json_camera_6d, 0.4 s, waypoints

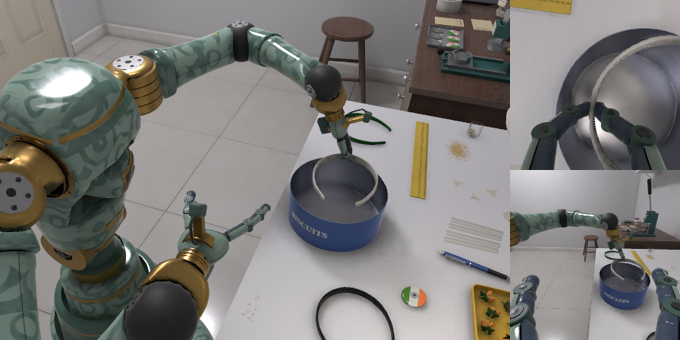R -35 41 541, 30 -57 77, 95 15 -27, 83, tips 0 -50 96, 0 49 97. L 194 -28 898, 38 78 50, -26 61 -75, 0, tips 0 2 96, 0 -6 96. Camera 1436, 0 -76 -65
{"right": {"position": [-0.035, 0.041, 0.541], "rotation": [-0.039, -0.810, -0.585, 0.953, 0.147, -0.267], "gripper": 0.083, "thumb": [0.000, -0.050, 0.096], "index": [0.000, 0.049, 0.097]}, "left": {"position": [0.194, -0.028, 0.898], "rotation": [0.886, -0.157, -0.436, -0.261, 0.609, -0.749], "gripper": 0.000, "thumb": [0.000, 0.002, 0.096], "index": [0.000, -0.006, 0.096]}}

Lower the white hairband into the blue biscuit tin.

{"right": {"position": [-0.035, 0.041, 0.541], "rotation": [-0.040, -0.810, -0.585, 0.952, 0.146, -0.267], "gripper": 0.083, "thumb": [0.000, -0.049, 0.096], "index": [0.000, 0.049, 0.097]}, "left": {"position": [0.193, 0.015, 0.929], "rotation": [0.889, -0.167, -0.426, -0.239, 0.625, -0.743], "gripper": 0.000, "thumb": [0.000, -0.015, 0.084], "index": [0.000, 0.019, 0.078]}}
